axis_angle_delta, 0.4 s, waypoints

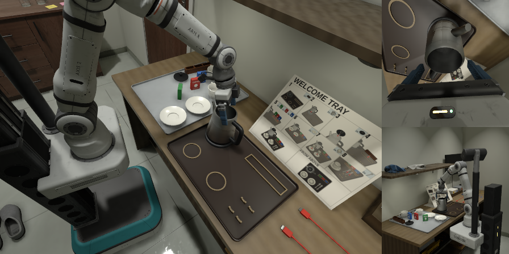R 575 -133 165, 21 -23 -95, 73 68 0, 110. Base. Camera 200 -547 682, 30 58 -76, 91 -40 6

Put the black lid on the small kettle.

position: -0.9 3.9 3.0; rotation: -0.07 -0.33 0.94 6.0
base: 0.0 0.0 0.0
